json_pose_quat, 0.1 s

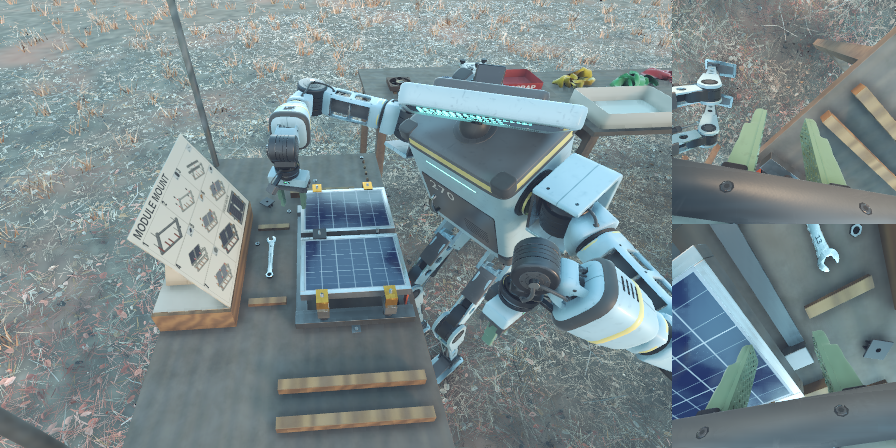R 473 -312 939, -8 -7 -99, 69 -72 -1, 54. L 365 331 989, 1 -1 -100, 100 1 1, 34. Base. Camera 840 460 1643, -41 -60 -69, -82 57 0
{"right": {"position": [0.473, -0.312, 0.939], "rotation": [0.018, 0.926, 0.373, -0.053], "gripper": 0.054}, "left": {"position": [0.365, 0.331, 0.989], "rotation": [0.006, 0.705, 0.709, 0.002], "gripper": 0.034}, "base": [0.000, 0.000, 0.000]}

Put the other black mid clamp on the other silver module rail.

{"right": {"position": [0.477, -0.366, 0.926], "rotation": [0.016, 0.947, 0.320, -0.038]}, "left": {"rotation": [0.005, 0.704, 0.710, 0.003]}}
